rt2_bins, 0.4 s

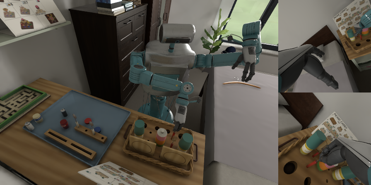R 635 2 148, 11 -8 -99, 95 -30 13, 0, tips 16 41 124, 22 53 125, 5 54 125. L 431 321 394, 0 0 -100, -100 0 0, 96, tips 15 12 123, 21 -106 124, 4 -106 125. Base. Camera 1072 -215 778, -75 0 -66, -3 100 4

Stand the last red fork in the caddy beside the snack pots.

0 128 128 118 128 128 128 254 128 128 128 128 128 128 128 128 128 128 128 128 128 128 128 0 128 128 128 128 128 128 128 128 128 128 128 128
